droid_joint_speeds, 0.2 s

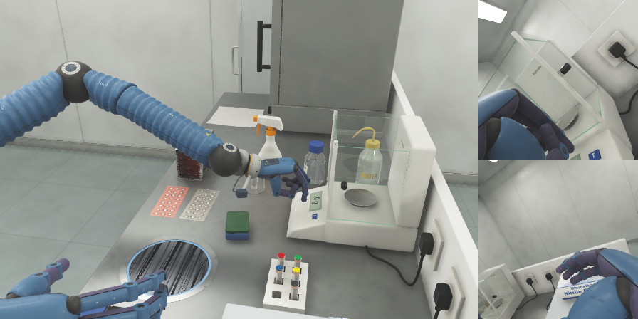R joints 151 38 -136 112 3 -11 -161, 760 -20 381, 17 93 -34, 98 -15 9, 116, tips 15 -27 139, 23 111 142, 6 111 142, -11 111 137. L joints -48 125 37 85 23 -30 100, 965 605 119, 56 15 -82, -79 -22 -58, 0, tips 22 -47 91, 15 -42 142, 7 -34 80, -8 -32 71. Torso joints 253. Camera 991 -362 729, -18 87 -46, 98 20 -1

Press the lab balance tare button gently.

[-0.01, 0.00, 0.00, -0.01, 0.00, 0.00, 0.00, 0.00, 0.000, 0.000, 0.000, 0.000, 0.000, 0.000, 0.000, 0.000, 0.000, 0.000, 0.000, 0.000, 0.50, -0.17, -0.20, 0.39, 0.28, -0.16, -0.31, 1.00, 0.000, 0.000, 0.000, 0.000, 0.000, 0.000, 0.000, 0.000, 0.000, 0.000, 0.000, 0.000, 0.000]
